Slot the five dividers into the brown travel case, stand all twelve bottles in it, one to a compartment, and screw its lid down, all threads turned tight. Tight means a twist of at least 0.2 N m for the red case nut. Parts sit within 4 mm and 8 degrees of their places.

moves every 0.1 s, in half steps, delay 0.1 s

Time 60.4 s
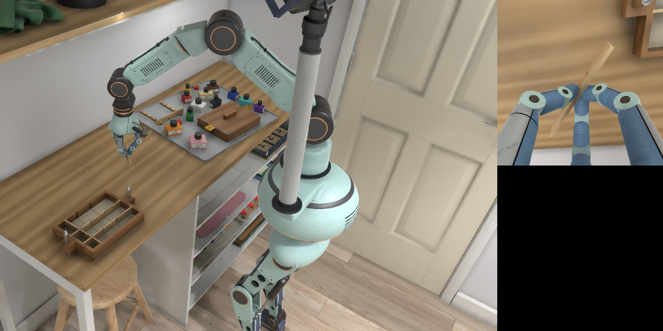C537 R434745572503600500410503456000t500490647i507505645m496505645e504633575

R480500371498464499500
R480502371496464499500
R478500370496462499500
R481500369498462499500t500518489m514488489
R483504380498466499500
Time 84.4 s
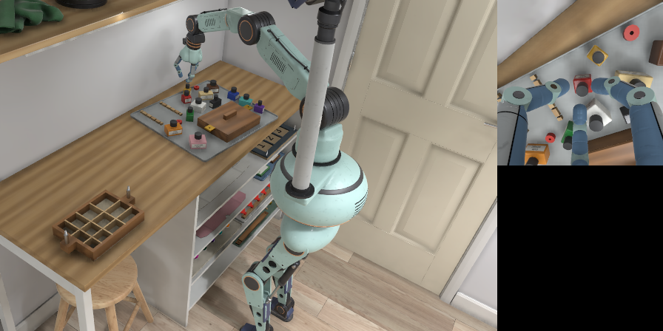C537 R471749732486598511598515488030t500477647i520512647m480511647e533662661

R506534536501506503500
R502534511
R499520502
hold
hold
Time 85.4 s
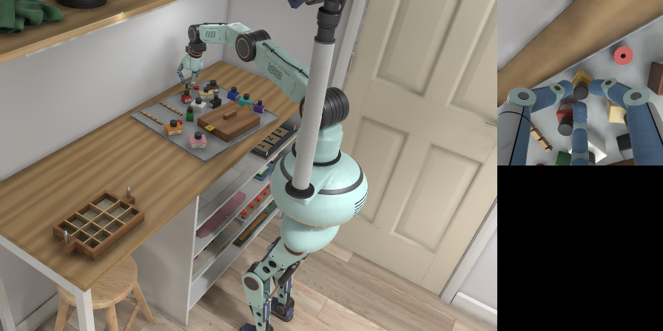C537 R471764738485598511598516486020t500483646i516509646m484509645e532677665

Rt500503501i498498501m502499501
Rt500501500i498499499m501499500
Rt500508495i488493492m511494493
Rt500514490i480489485m519489486
Rt500515491i480489486m520489486
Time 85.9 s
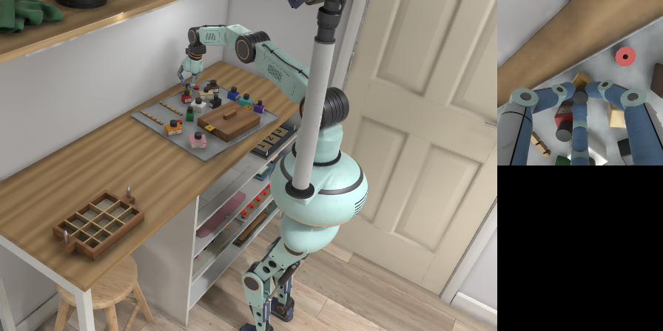C537 R471764738485598512598517486013t500486645i513507645m487507645e532678665

R500496500i481489487m519490487
R500480500m519491488
R500460500
R500438500
R501424498
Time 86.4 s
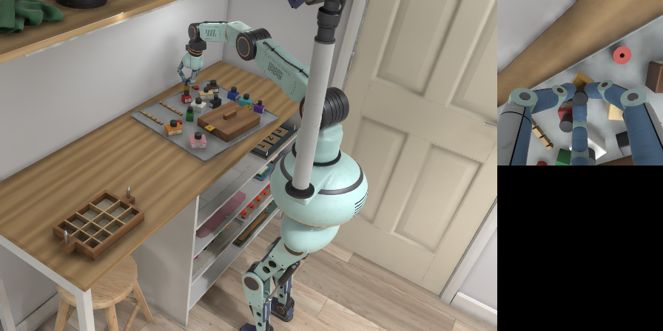C537 R471756738485598512598517486012t500486644i512507644m488507644e533672664

R501434498
R500454500
R500478500
hold
hold
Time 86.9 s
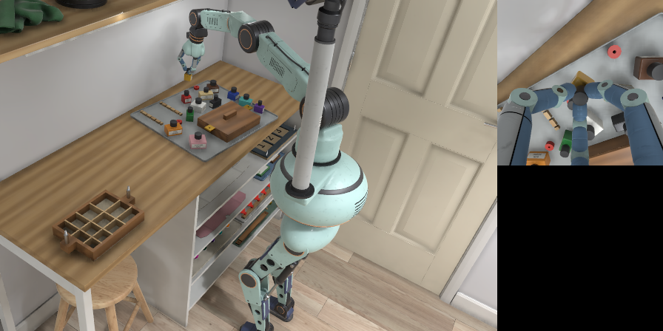C537 R471745738485598512598517486012t500486644i512507644m488507644e533667663

hold
B500502500
B500507500
B500515500
B500522500
B499528500
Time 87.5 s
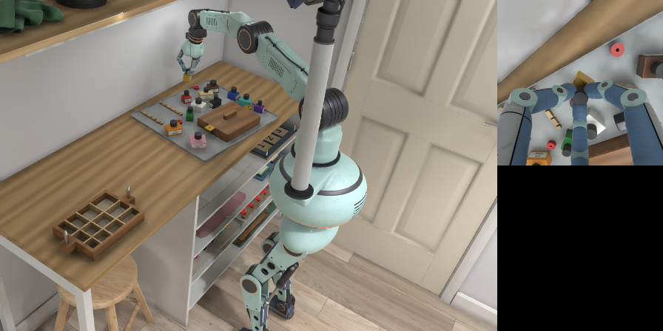C537 R469746734485598511598517486012t500486644i512507644m488507644e530667659

B499531500
B500531500
B500530500
B500527500
B499522500
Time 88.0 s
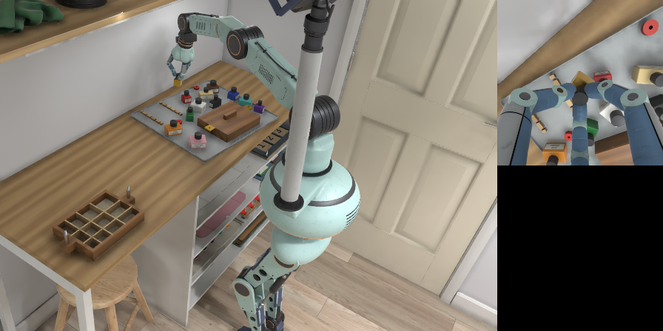C537 R459746719485598512598517486012t500486644i512507644m488507644e521667645

B499515500
B500507500
hold
hold
hold
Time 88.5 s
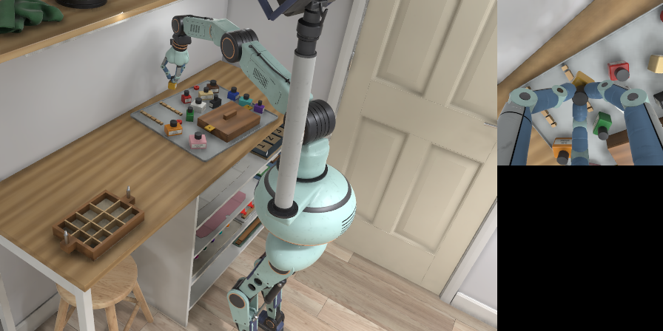C537 R457746715485598512598517486012t500486644i512507644m488507644e519667641

hold
hold
hold
R501498498
R498486489500496500500
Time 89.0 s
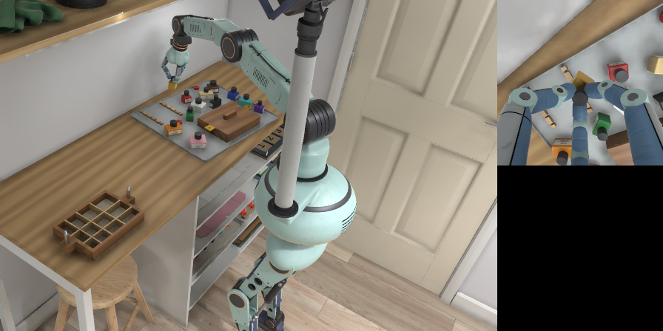C537 R457746715485598512598517486012t500486644i512507644m488507644e519666641

R495474473501490498500
R491476439502478494500
R487484410501468492500
R484490387501460492500
R482498376501454492500
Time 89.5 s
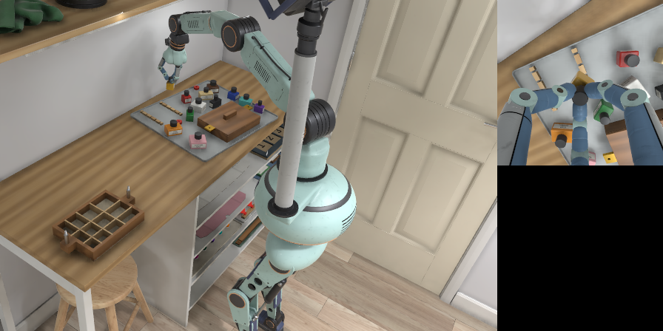C537 R455741700487599510599513505012t500486644i513507644m488507644e518648631

R481500369501452492500
R481500369499452491500
R481500369499452491500t500513493i481490489m520492488
R482500372499452491500
R481500369498452493500
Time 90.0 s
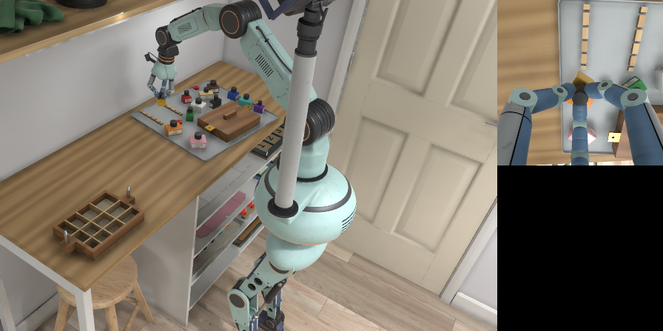C537 R450741664490599507587505549012t500486644i513507645m488507644e515632613

R480500371496452492500
R480498371496452492500
R482500372496452492500i480490487
R482500370498452495500
R480500371495454496500
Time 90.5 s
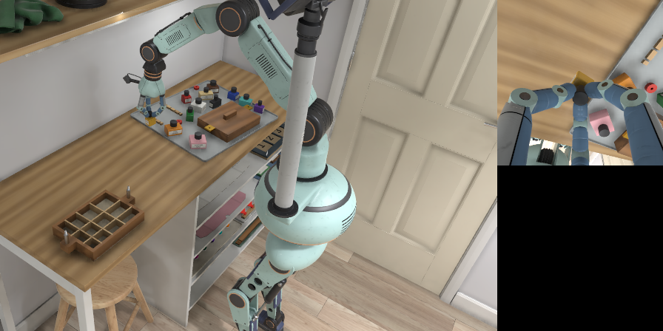C537 R445741628495600502556501583012t500486644i513507645m488507644e513626597

R481500369495452496500
R481500369496452494500
R480500371495452496500
R480500371494452498500
R482500372494452498500
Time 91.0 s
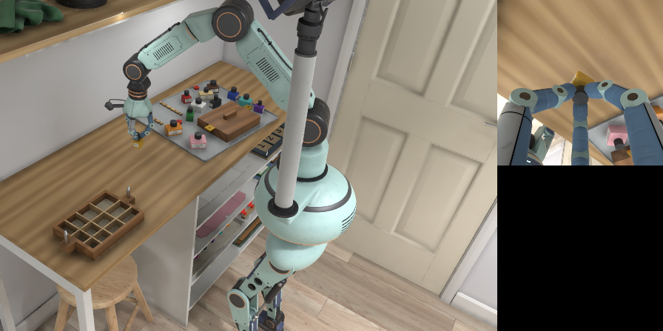C537 R440741592499600498514502599012t500486644i513507645m488507644e509625582

R482500372494452498500
R481500369493452497500
R480500371493454497500
R480500371493454497500
R482500370492452499500
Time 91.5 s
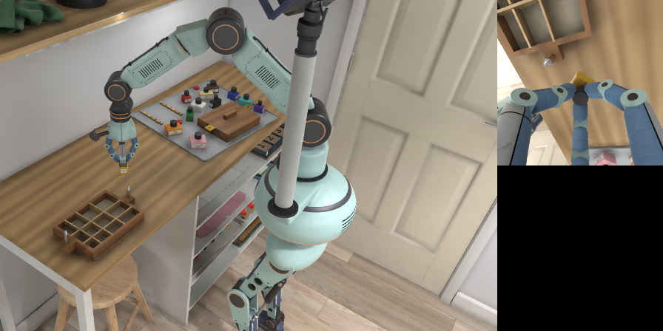C537 R435741556504600494469507595012t500486644i513507645m488507644e504629566

R482500370491452501500
R482500372491452501500
R480500371491452501500
R480500375491456501500
R484504389493460502500
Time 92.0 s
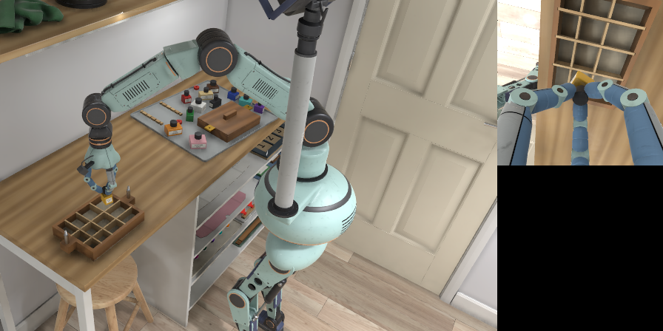C537 R430740520508599489430513570012t500486644i513507645m488507644e499640549

R486512405493464502500
R489528426493474502500
R493544444493480502500
R495548468496488500500
R498540489
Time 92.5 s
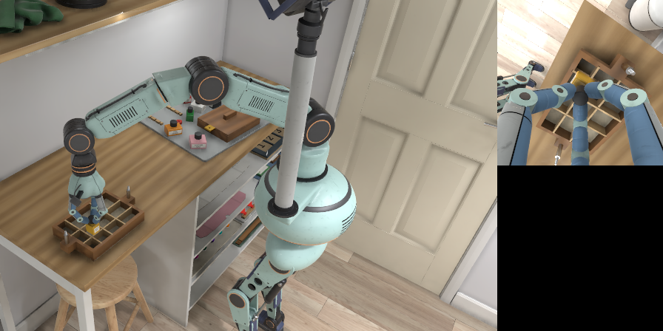C537 R428748498510599487414516548012t500486644i513507645m488507644e495653539

R501524498
hold
hold
hold
R499502502499500502500
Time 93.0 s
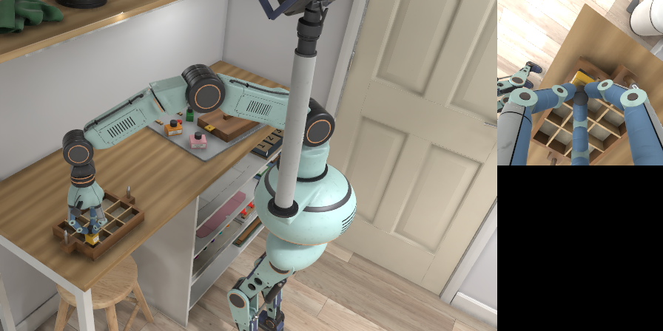C537 R428752498510599486413516547012t500486644i513507645m488507644e494655539

R501506503499502502500i480491487m519490487
R501510503499502502500
R499510502499502502500
R499508502
R500510500
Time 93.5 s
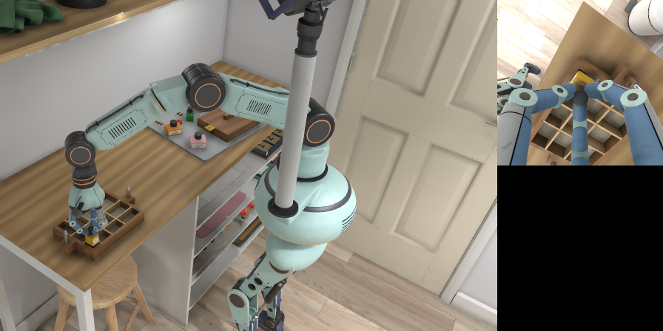C537 R428754498509599486414515549012t500486644i512507644m488507644e494654539

R500512500
R500512500
R500510500
R500510500
R500512500
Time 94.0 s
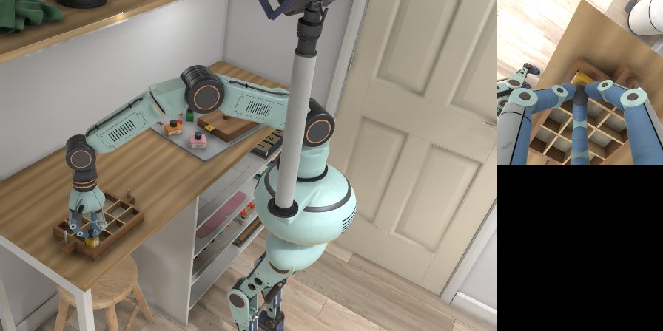C537 R428757498509599486414515549012t500486644i512507644m488507644e493656539

R500512500
R500510500
R500510500
R500510500
R500508500
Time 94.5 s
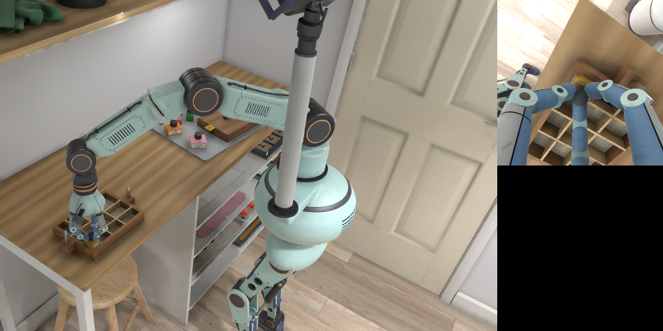C537 R428760498509599486414515549012t500486644i512507644m488507644e493658539

R500508500t500511494i482491489m518492489
R500506500t500505498i491496496m508496496
Rt500499500i501500500m499500500
Rt500498500i502501500m498501500
hold
